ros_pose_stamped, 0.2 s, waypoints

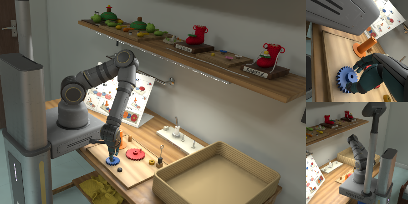R 140 -192 40, 0 1 -100, 85 52 1, 37, tips 13 15 105, 20 64 105, 6 64 105. Base. Camera -587 -1003 811, 70 59 -41, 67 -73 10
pose: {position: {x: 0.1401, y: -0.1923, z: 0.0396}, orientation: {x: -0.490, y: -0.871, z: -0.003, w: 0.000}}
gripper: {position: 0.0368}
thumb: {thumb_x: 0.0127, thumb_y: 0.0147, thumb_z: 0.1045}
index: {index_x: 0.0204, index_y: 0.0641, index_z: 0.1054}
middle: {middle_x: 0.0059, middle_y: 0.0641, middle_z: 0.1049}
base: {forward: 0.0000, left: 0.0000, turn_left: 0.000}

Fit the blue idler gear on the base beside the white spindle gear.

pose: {position: {x: 0.1394, y: -0.1924, z: 0.0344}, orientation: {x: -0.491, y: -0.871, z: -0.002, w: 0.000}}
gripper: {position: 0.0329}
thumb: {thumb_x: 0.0127, thumb_y: 0.0177, thumb_z: 0.1045}
index: {index_x: 0.0204, index_y: 0.0611, index_z: 0.1054}
middle: {middle_x: 0.0059, middle_y: 0.0621, middle_z: 0.1049}
base: {forward: 0.0008, left: 0.0000, turn_left: -0.001}
